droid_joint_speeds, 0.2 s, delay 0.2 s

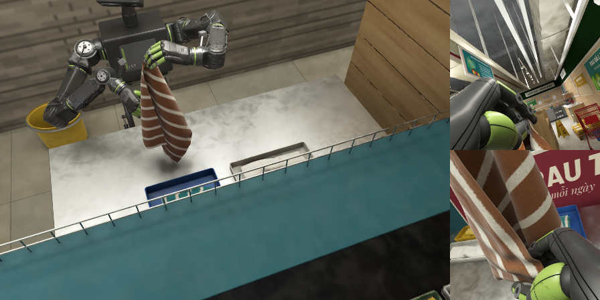R joints 64 38 -45 132 -131 77 -73, 447 -15 1105, 14 81 -58, 99 -17 0, 13, tips 15 33 124, 21 61 126, 4 60 125, -13 61 122, -28 63 109. L joints 125 17 -124 45 -134 -78 -69, 515 -3 1376, -28 -84 -46, -9 50 -86, 0, tips 15 -51 120, 24 -55 126, 3 -51 124, -12 -48 122, -28 -50 110. Torso joints 383. Base. Camera 1592 -105 2164, -61 20 -77, 34 94 -2

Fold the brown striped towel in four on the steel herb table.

[0.01, 0.05, 0.04, 0.00, 0.07, -0.01, -0.03, 0.86, 0.000, 0.000, 0.000, 0.000, 0.000, 0.000, 0.000, 0.000, 0.000, 0.000, 0.000, 0.000, 0.000, 0.000, 0.000, 0.00, 0.00, 0.00, 0.00, 0.00, 0.00, 0.00, 1.00, 0.000, 0.000, 0.000, 0.000, 0.000, 0.000, 0.000, 0.000, 0.000, 0.000, 0.000, 0.000, 0.000, 0.000, 0.000, 0.000, 0.000, 0.000, 0.00]
